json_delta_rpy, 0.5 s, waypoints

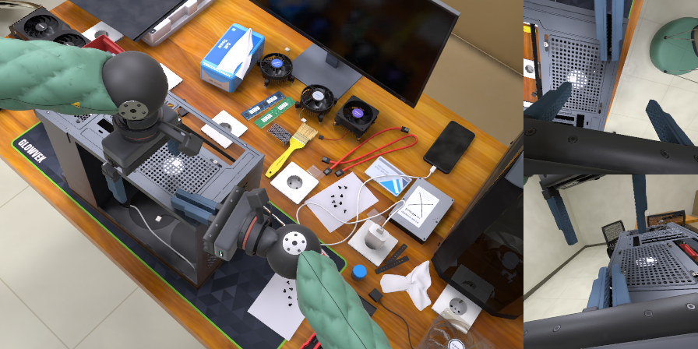R 562 -405 322, 51 86 -5, 86 -51 0, 6. L 590 -354 371, 0 0 -100, -72 69 0, 110. Camera 109 -434 1139, 52 -12 -85, -8 -99 9

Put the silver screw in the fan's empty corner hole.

{"right": {"position": {"x": 0.1, "y": 0.3, "z": -2.2}, "grip": 0.05}}
